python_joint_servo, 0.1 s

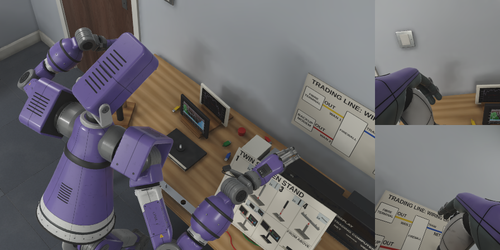R joints -23 37 69 130 41 -28 35, 354 -555 1147, 79 -22 -57, 47 -40 79, 96, tips 15 -12 123, 21 106 124, 4 106 125, -12 107 122. L joints 58 58 -12 122 67 -76 49, 501 218 1112, 13 -46 -88, -99 -4 -13, 46, tips 15 -17 124, 23 -77 125, 6 -78 125, -11 -41 66. Torso joints 457. Base. Camera -533 -695 2320, 55 32 -77, 54 -84 3
right.servo_j([-0.400, 0.640, 1.198, 2.263, 0.717, -0.496, 0.610])
right.gripper.move(0.096)
right.move_thumb(0.015, -0.012, 0.123)
right.move_index(0.021, 0.106, 0.124)
right.move_middle(0.004, 0.106, 0.125)
right.move_ring(-0.012, 0.107, 0.122)
left.servo_j([1.011, 1.016, -0.212, 2.131, 1.168, -1.321, 0.861])
left.gripper.move(0.046)
left.move_thumb(0.015, -0.017, 0.124)
left.move_index(0.023, -0.077, 0.125)
left.move_middle(0.006, -0.078, 0.125)
left.move_ring(-0.011, -0.041, 0.066)
torso.move(0.457)
base.move(0.000, 0.000, 0.000)

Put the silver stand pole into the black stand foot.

right.move_ring(-0.013, 0.107, 0.122)
left.servo_j([1.068, 1.032, -0.304, 2.124, 1.113, -1.404, 0.796])
left.move_thumb(0.015, -0.016, 0.124)
left.move_ring(-0.011, -0.041, 0.065)
